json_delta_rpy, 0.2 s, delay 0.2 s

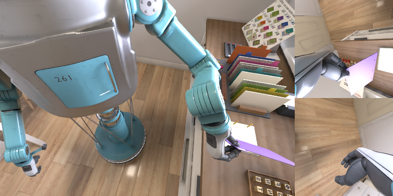R 145 -444 619, -51 -21 -84, 86 -24 -46, 40, tips 15 19 125, 21 74 125, 4 75 126. L 464 377 1043, 30 84 -45, -54 54 64, 0, tips 17 -41 124, 21 -52 125, 5 -51 124. Base. Camera 468 95 1464, -51 19 -84, 35 94 0

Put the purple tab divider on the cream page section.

{"left": {"position": {"x": -8.2, "y": 10.3, "z": -39.6}, "rotation": {"roll": 5.3, "pitch": 6.3, "yaw": 0.3}}}
